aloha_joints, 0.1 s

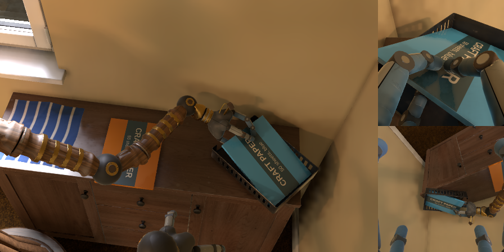R joints 33 94 -60 88 96 -100 -47, 752 -87 443, 15 31 -94, -28 92 26, 195, tips 0 -110 179, 109 0 179, 0 109 179, -109 0 179. L joints -2 55 72 66 20 -71 58, 965 555 85, 93 -18 -32, 13 -66 74, 20, tips 0 20 175, 18 7 176, 0 -20 178, -18 -10 176. Torso joints 272. Camera 768 -505 1632, -3 57 -82, 99 12 5
[-0.030, 0.959, 1.253, 1.158, 0.341, -1.233, 1.021, 0.10, 0.000, 0.020, 0.175, 0.018, 0.007, 0.176, 0.000, -0.020, 0.178, -0.018, -0.010, 0.176, 0.569, 1.637, -1.040, 1.530, 1.668, -1.751, -0.827, 1.00, 0.000, -0.110, 0.179, 0.109, 0.000, 0.179, 0.000, 0.109, 0.179, -0.109, 0.000, 0.179, 0.272]

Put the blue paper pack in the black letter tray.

[-0.002, 0.961, 1.202, 1.126, 0.269, -1.220, 1.007, 0.32, 0.000, 0.042, 0.178, 0.040, 0.001, 0.179, 0.000, -0.048, 0.178, -0.044, -0.005, 0.178, 0.569, 1.637, -1.039, 1.530, 1.668, -1.751, -0.827, 1.00, 0.000, -0.110, 0.179, 0.109, 0.000, 0.179, 0.000, 0.109, 0.179, -0.109, 0.000, 0.179, 0.273]
